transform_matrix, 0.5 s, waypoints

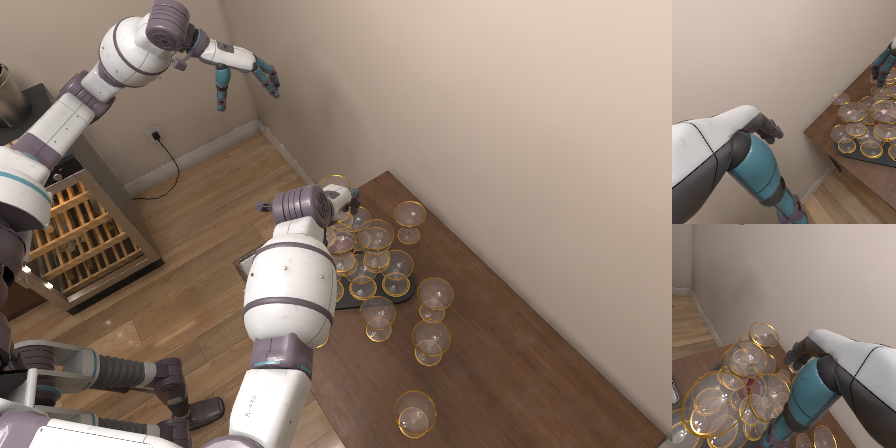R 728 62 274, 1 -1 -100, 70 72 0, 111, tips 21 -8 153, 30 123 155, 6 123 154. L 619 446 405, 0 0 -100, -100 0 0, 119, tips 21 13 152, 30 -130 154, 6 -130 154. Camera 645 -530 1123, 8 58 -81, 95 -29 -11
right matrix: -0.718 0.696 0.012 0.728 0.696 0.718 -0.011 0.062 -0.016 0.000 -1.000 0.274; gripper: 0.111; thumb: 0.021 -0.008 0.153; index: 0.030 0.123 0.155; middle: 0.006 0.123 0.154
left matrix: 0.000 -1.000 -0.002 0.619 -1.000 0.000 0.000 0.446 0.000 0.002 -1.000 0.405; gripper: 0.119; thumb: 0.021 0.013 0.152; index: 0.030 -0.130 0.154; middle: 0.006 -0.130 0.154

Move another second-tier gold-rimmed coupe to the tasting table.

right matrix: -0.724 0.690 0.009 0.725 0.690 0.724 -0.004 0.065 -0.009 0.004 -1.000 0.256; middle: 0.006 0.124 0.154
left matrix: 0.000 -1.000 -0.001 0.620 -1.000 0.000 0.000 0.445 0.000 0.001 -1.000 0.406
